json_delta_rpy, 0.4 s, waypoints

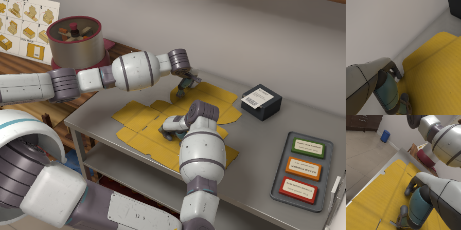R 681 -138 -2, 14 3 -99, -3 100 3, 18, tips 23 31 129, 26 85 131, 9 54 88. L 951 29 5, -8 21 -98, -98 -18 4, 31, tips 24 -24 133, 24 -96 136, 8 -54 93. Base. Camera -144 -809 1085, 58 48 -66, 63 -78 -2

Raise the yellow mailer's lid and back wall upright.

{"right": {"position": {"x": -0.4, "y": -1.6, "z": -19.5}, "rotation": {"roll": 0.2, "pitch": 0.0, "yaw": 0.1}, "grip": 0.21, "thumb": {"thumb_x": 1.0, "thumb_y": -4.5, "thumb_z": 4.0}, "index": {"index_x": -1.1, "index_y": 3.8, "index_z": 4.1}, "middle": {"middle_x": 0.0, "middle_y": 0.2, "middle_z": 1.4}}, "left": {"position": {"x": -5.1, "y": 6.3, "z": 10.9}, "rotation": {"roll": -5.1, "pitch": 0.6, "yaw": -10.4}, "grip": 0.13, "thumb": {"thumb_x": -0.1, "thumb_y": 0.0, "thumb_z": 0.0}, "index": {"index_x": 1.9, "index_y": 11.4, "index_z": -3.5}, "middle": {"middle_x": 0.0, "middle_y": 0.0, "middle_z": -0.6}}, "base": {"forward": 0.0, "left": -0.1, "turn_left": 0.0}}
